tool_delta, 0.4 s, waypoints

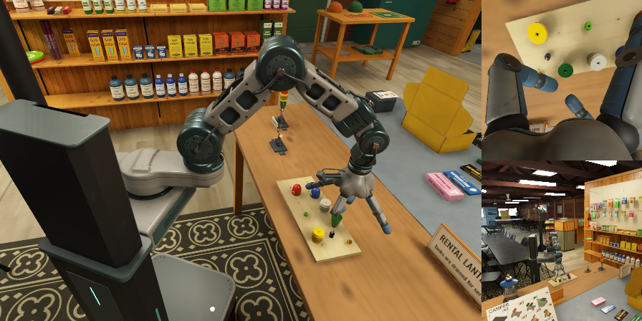R 321 629 595, -1 100 0, 68 0 73, 23, tips 0 -21 127, 125 0 138, 0 21 127, -124 0 138. Base. Camera 1505, 1 60 80, 100 -2 0

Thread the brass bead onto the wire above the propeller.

R449471550500505479499t500500499i499500500m500500500r501500500
